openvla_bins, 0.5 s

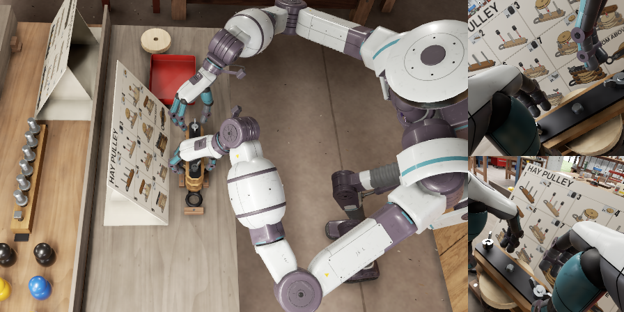R -127 -108 1649, -6 77 63, -88 26 -40, 50, tips 21 23 153, 34 93 154, 9 93 155. L -118 30 1605, -8 51 86, 100 0 9, 65, tips 21 -16 153, 34 -101 155, 9 -101 154. Base. Camera 1507, 8 -51 -86

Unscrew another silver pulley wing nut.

123 127 128 128 128 128 107 128 128 128 128 128 128 128 128 128 128 129 129 128 128 128 108 128 123 128 128 135 128 128 135 128 128 128 128
